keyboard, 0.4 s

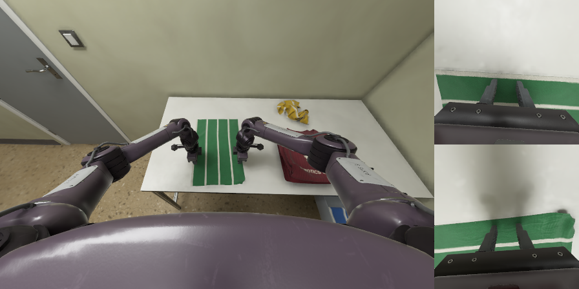R 129 753 381, 0 100 1, 0 1 -100, 38. L -126 753 376, 0 100 0, 0 0 100, 38. Base. Head 0 57. Camera 1574, 0 84 54, 100 0 0

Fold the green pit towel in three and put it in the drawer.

R> f3 L> f3
